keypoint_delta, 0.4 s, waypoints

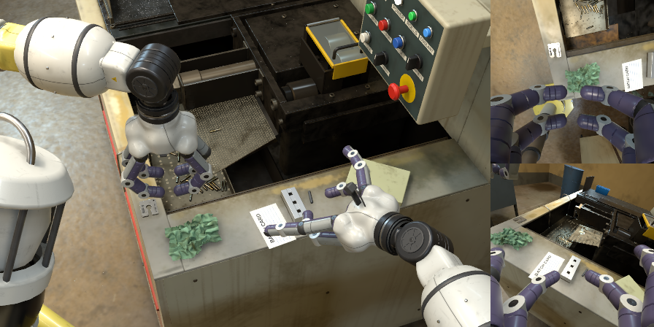R 171 1143 904, -53 45 72, 70 -25 67, 202, tips 29 -142 224, 29 133 227, -29 39 235, -29 -39 235. L -174 1088 894, 0 100 0, 99 0 12, 22, tips 29 26 210, 29 -22 210, -29 -22 209, -29 22 209. Camera 2101, 0 75 66, 100 0 0

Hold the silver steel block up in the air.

R444578537497401621604509472i500500500m500500500r500500500 L500500500496500499505500500t500498501i500498501m500498501r500502501
